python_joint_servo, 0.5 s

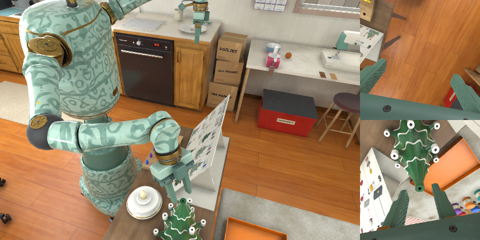R joints 66 62 -57 80 87 -98 87, 547 -519 252, 29 -26 -92, 68 73 1, 40. L joints 119 37 -103 81 149 -118 83, 517 230 429, 0 0 -100, 0 100 0, 110. Torso joints 412. Base. Camera 585 -862 824, -10 75 -65, 99 15 2
right.servo_j([1.146, 1.082, -0.999, 1.395, 1.522, -1.712, 1.524])
right.gripper.move(0.040)
left.servo_j([2.079, 0.641, -1.798, 1.416, 2.600, -2.052, 1.444])
left.gripper.move(0.110)
torso.move(0.412)
base.move(0.000, 0.000, 0.000)

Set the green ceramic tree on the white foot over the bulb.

right.servo_j([1.123, 1.052, -0.999, 1.321, 1.478, -1.645, 1.464])
left.servo_j([2.079, 0.642, -1.798, 1.418, 2.600, -2.052, 1.444])
